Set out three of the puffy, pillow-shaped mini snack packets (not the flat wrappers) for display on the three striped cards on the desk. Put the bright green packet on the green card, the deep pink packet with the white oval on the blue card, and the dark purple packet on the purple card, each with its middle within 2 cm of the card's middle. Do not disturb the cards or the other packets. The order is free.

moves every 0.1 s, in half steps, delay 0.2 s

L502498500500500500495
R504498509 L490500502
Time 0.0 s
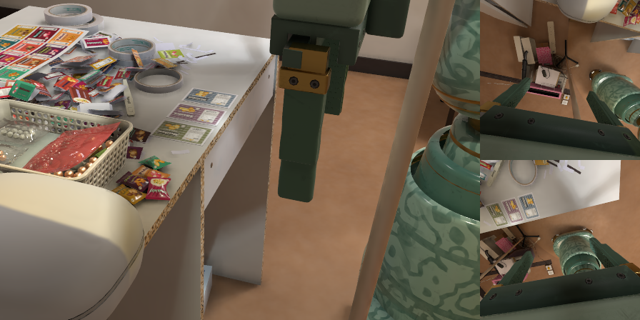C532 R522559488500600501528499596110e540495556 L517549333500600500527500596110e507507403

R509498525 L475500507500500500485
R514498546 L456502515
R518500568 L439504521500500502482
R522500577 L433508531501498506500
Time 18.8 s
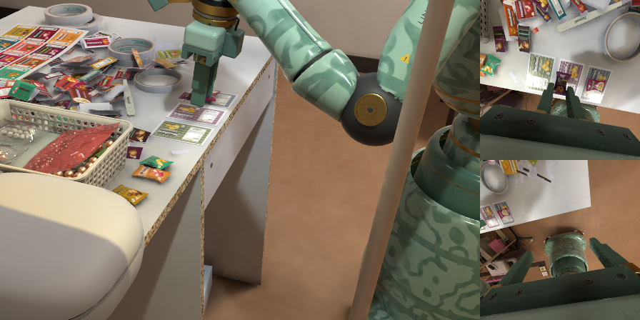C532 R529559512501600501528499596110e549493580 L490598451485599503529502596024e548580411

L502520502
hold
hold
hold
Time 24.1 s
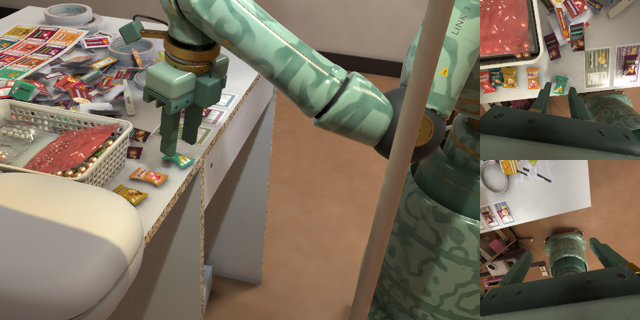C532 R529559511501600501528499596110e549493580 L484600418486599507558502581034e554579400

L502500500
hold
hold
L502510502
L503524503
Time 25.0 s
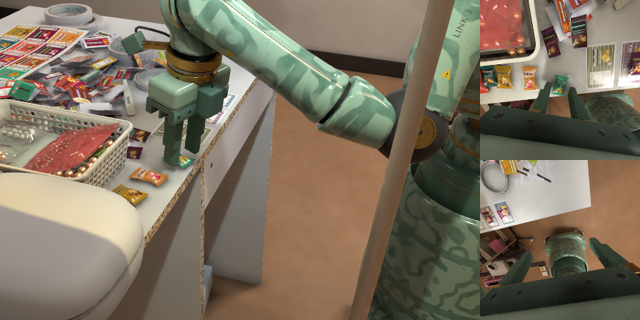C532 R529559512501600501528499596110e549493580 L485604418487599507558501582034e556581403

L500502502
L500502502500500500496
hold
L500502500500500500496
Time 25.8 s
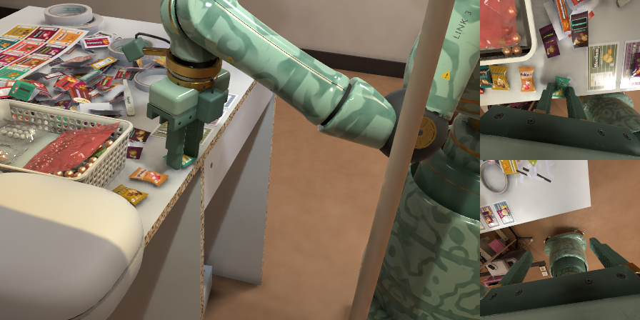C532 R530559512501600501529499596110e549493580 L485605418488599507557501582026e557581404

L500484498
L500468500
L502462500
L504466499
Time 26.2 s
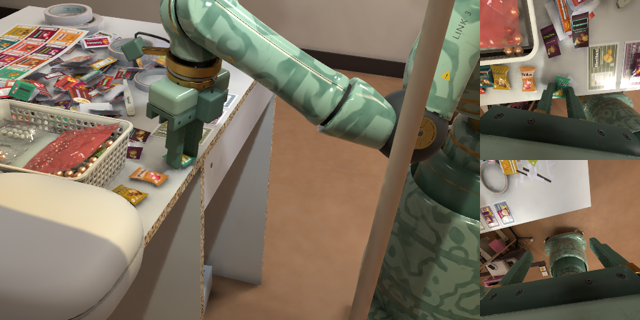C532 R529559511501600501528499596110e549493580 L485604418487599507557501582025e556581403

L502480500
hold
hold
hold
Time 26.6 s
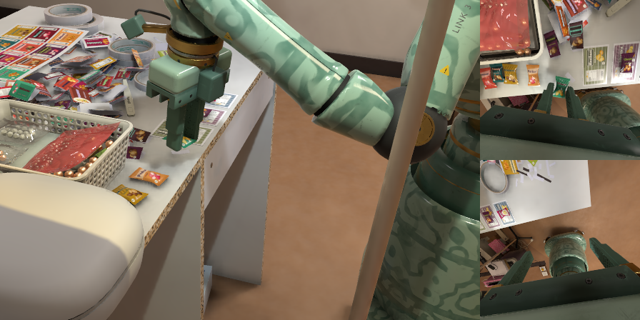C532 R529559511501600501528499596110e549493580 L485598418487599507557501582025e554578398

L500494518500498500500
L500492537500494500500
L498494547500486502500e487500515
L499496553500478502500e487504523
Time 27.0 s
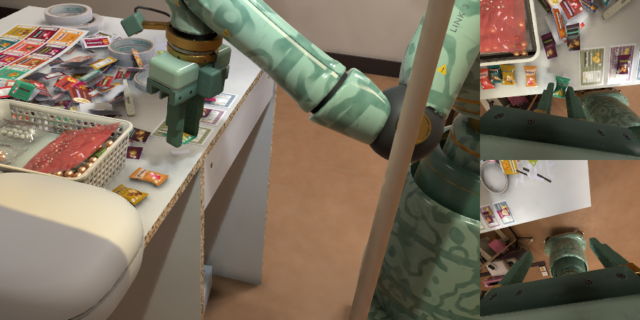C532 R529559511501600501528499596110e549493580 L485597421487599507556501583025e553578399

L499498555500474500500
L497502556500472500500
L498516547502474500500
L502528536502480502500
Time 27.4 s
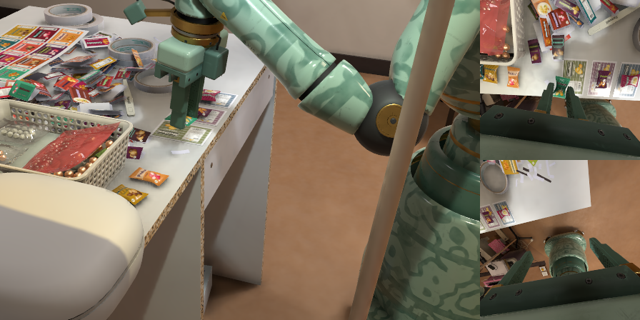C532 R529559511501600501528499596110e549494580 L484597432486599505541502591025e550579404

L502534520500488502500
L502530508
L500518502
hold
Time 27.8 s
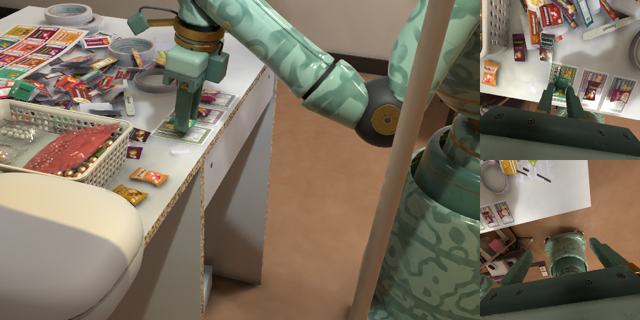C532 R529559512501600501528499596110e549493580 L484603439485599504529501596025e552583415

hold
hold
L500498498500500500513
hold
hold
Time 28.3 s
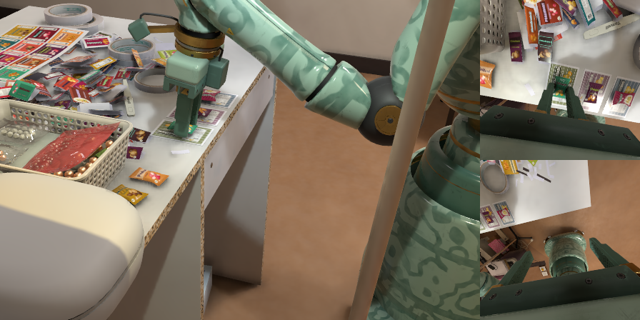C532 R529559512501600501528499596110e549493580 L484605439485599504529501596025e554584418

L502500500
L502488500
L502470500
L507454496500500500509
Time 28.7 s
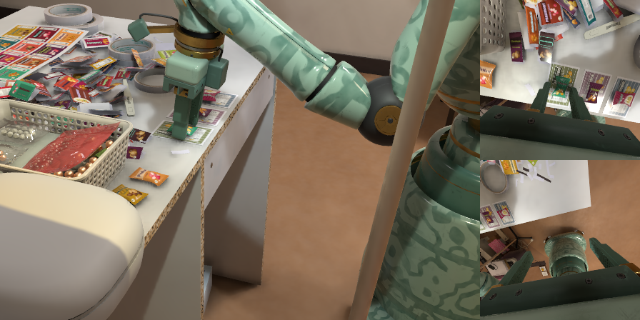C532 R529559512501600501528499596110e549494580 L484604439485599504529501596038e554584418

L515444493
L528444488500500500531
L543454481
L554458476502500498527
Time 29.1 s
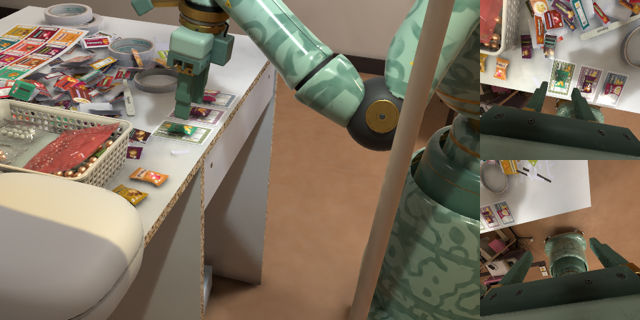C532 R529559512501600501528499596110e549494580 L487594438484599503529502596061e549579407

L558458475
L552464477502500498513
L539474483
L525484491
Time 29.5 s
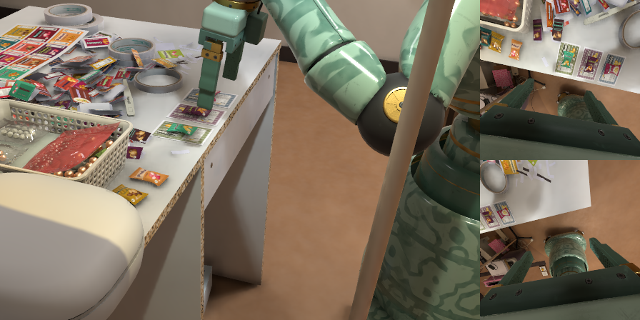C532 R529559512501600501528499596110e549494580 L498585433484599503529502596110e548569387

L511492496
hold
hold
L500500500
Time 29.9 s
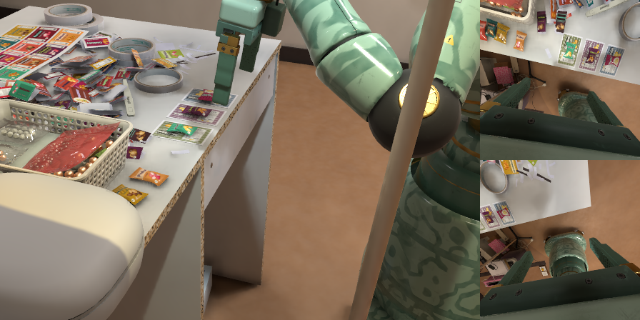C532 R529559512501600501529499596110e549494580 L502582431485599503529501596110e549566381

hold
hold
L500500500
hold
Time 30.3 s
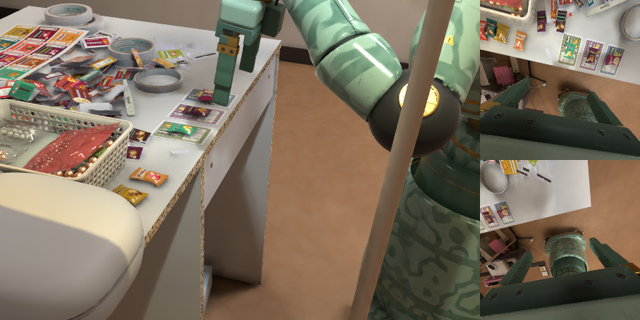C532 R529559511501600501528499596110e549494580 L502582431485599504529501596110e549566381

hold
hold
hold
hold
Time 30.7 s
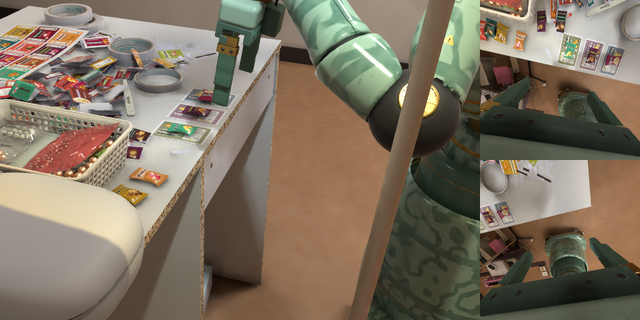C532 R529559511501600501528499596110e549493580 L502582431485599504529501596110e549566381

done
